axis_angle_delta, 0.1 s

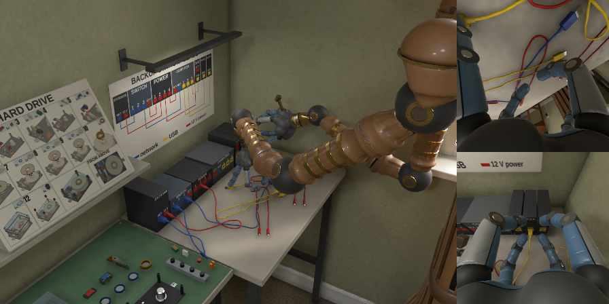R 763 -308 168, 90 0 -44, -31 -70 -64, 42, tips 0 -31 179, 32 0 179, 0 31 179, -31 0 179. L 628 -80 52, -32 0 -95, -1 -100 0, 27, tips 0 24 163, 143 0 161, 0 -23 163, -146 0 158. Base. Camera -11 1209 1011, 45 -74 -49, -85 -52 0

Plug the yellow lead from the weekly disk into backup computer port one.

right position: 0.0 0.0 0.0; rotation: -0.85 0.41 -0.34 0.1; index: 0.0 0.0 0.0; middle: 0.0 0.0 0.0; ring: 0.0 0.0 0.0
left position: -1.6 0.5 -0.2; rotation: 0.20 0.98 0.03 1.1; gripper: 2.7; thumb: 0.0 0.0 0.0; index: -0.5 0.0 0.3; middle: 0.0 0.0 0.0; ring: 0.0 0.0 0.0
base: 0.0 0.0 0.0
